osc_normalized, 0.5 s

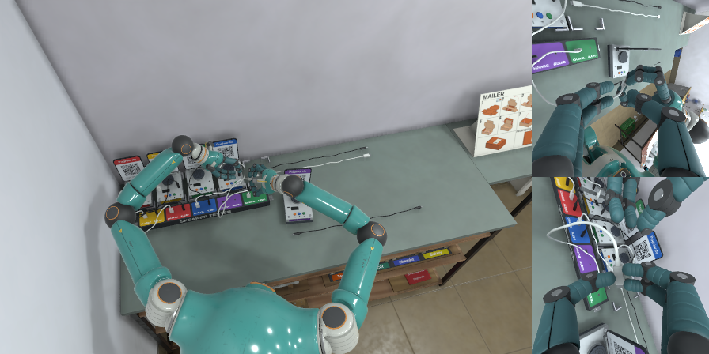R 594 94 244, 45 71 -55, 77 2 64, 8, tips 0 -15 129, 12 10 130, -12 11 131. L 579 147 291, 18 -66 -73, 13 -72 68, 18, tips 0 18 145, 12 -17 147, -12 -17 146. Base. Camera -227 -99 1388, 59 10 -80, 15 -99 -1

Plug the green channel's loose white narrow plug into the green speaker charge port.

[0.000, 0.000, 0.000, 0.000, 0.000, 0.000, 1.00, 0.000, 0.000, 0.000, 0.000, 0.000, 0.000, 0.000, 0.000, 0.000, 0.049, -0.067, -0.055, 0.108, -0.122, -0.024, 0.71, 0.000, 0.000, 0.000, 0.000, 0.000, 0.000, 0.000, 0.000, 0.000, 0.000, 0.000, 0.000]
